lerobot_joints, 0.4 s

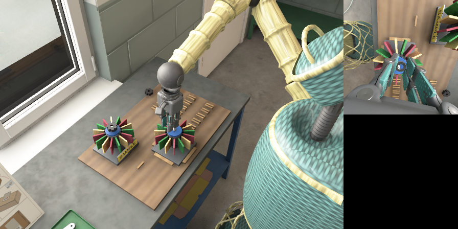R joints 126 24 73 122 -62 -73 10, 517 61 183, 1 1 -100, 98 -19 1, 22. Torso joints 447. Camera 60 681 1046, 40 -56 -73, -81 -59 0
{"j1.pos": 126.3, "j2.pos": 24.2, "j3.pos": 73.1, "j4.pos": 121.9, "j5.pos": -62.0, "j6.pos": -72.9, "j7.pos": 9.6, "grip.pos": 20, "t1.pos": 446.8}

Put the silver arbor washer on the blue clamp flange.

{"j1.pos": 126.5, "j2.pos": 24.9, "j3.pos": 72.5, "j4.pos": 122.8, "j5.pos": -62.1, "j6.pos": -72.9, "j7.pos": 9.4, "grip.pos": 15, "t1.pos": 446.7}
